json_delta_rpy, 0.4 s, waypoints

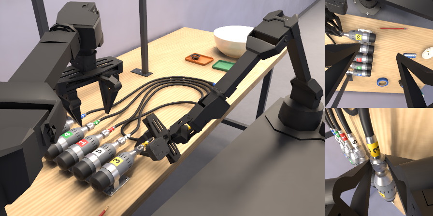R 360 8 47, 71 34 -62, -63 -10 -77, 24. L 303 186 284, 1 4 -100, 0 100 4, 66. Camera -145 470 613, 57 -63 -53, -75 -66 0

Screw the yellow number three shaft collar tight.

{"right": {"position": {"x": 0.8, "y": 0.3, "z": 0.8}, "rotation": {"roll": -2.5, "pitch": 20.4, "yaw": -0.2}, "grip": 0.29}, "left": {"position": {"x": -0.2, "y": -0.1, "z": 0.1}, "rotation": {"roll": -0.1, "pitch": -0.1, "yaw": 0.0}}}
